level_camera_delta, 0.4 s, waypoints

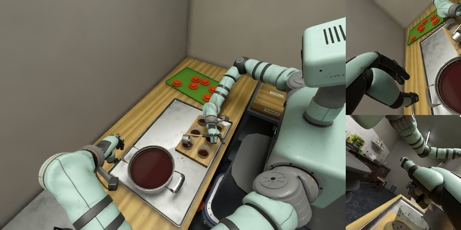R 184 694 390, 4 70 -71, -27 -68 -68, 0, tips 54 80 67, 19 38 47, 4 38 45. L -179 464 244, -1 98 18, -18 17 -97, 27, tips 12 -19 105, 17 -58 105, 4 -59 105. Base. Camera 772, -1 76 65, 100 2 0

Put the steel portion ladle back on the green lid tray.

R499503500501500503500t500500500i500502500m500502500 L500500500500500500499t500500500i499500500m500500500 B500500500
